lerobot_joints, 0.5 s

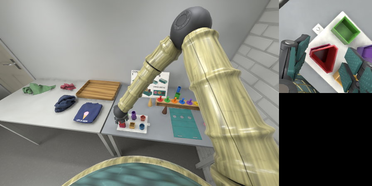R joints 124 -11 45 120 -115 -34 112, 535 212 909, 33 19 -92, 50 -87 -1, 63. Torso joints 714. Base. Camera 134 11 1570, 74 10 -66, 13 -99 0
{"j1.pos": 123.9, "j2.pos": -10.8, "j3.pos": 45.4, "j4.pos": 119.6, "j5.pos": -114.8, "j6.pos": -34.4, "j7.pos": 112.2, "grip.pos": 57, "t1.pos": 713.6, "forward.pos": 0.0, "left.pos": 0.0, "turn_left.pos": 0.0}

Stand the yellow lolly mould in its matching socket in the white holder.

{"j1.pos": 134.6, "j2.pos": -2.8, "j3.pos": 44.7, "j4.pos": 127.0, "j5.pos": -106.4, "j6.pos": -30.2, "j7.pos": 104.2, "grip.pos": 57, "t1.pos": 713.0, "forward.pos": 0.1, "left.pos": 0.0, "turn_left.pos": 0.0}
